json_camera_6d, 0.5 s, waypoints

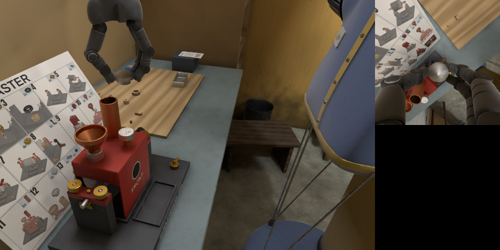R -152 -124 611, -3 83 55, 89 -24 40, 39, tips 0 -31 176, 15 31 178, -15 30 178. Camera 1293, 3 -84 -55
{"arm": {"position": [-0.152, -0.124, 0.611], "rotation": [-0.464, -0.501, 0.730, 0.885, -0.239, 0.399], "gripper": 0.039, "thumb": [0.000, -0.031, 0.176], "index": [0.015, 0.031, 0.178], "middle": [-0.015, 0.030, 0.178]}}

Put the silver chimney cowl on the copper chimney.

{"arm": {"position": [-0.159, -0.110, 0.504], "rotation": [-0.533, -0.479, 0.697, 0.846, -0.275, 0.457], "gripper": 0.024, "thumb": [0.000, -0.020, 0.174], "index": [0.015, 0.023, 0.176], "middle": [-0.015, 0.021, 0.176]}}
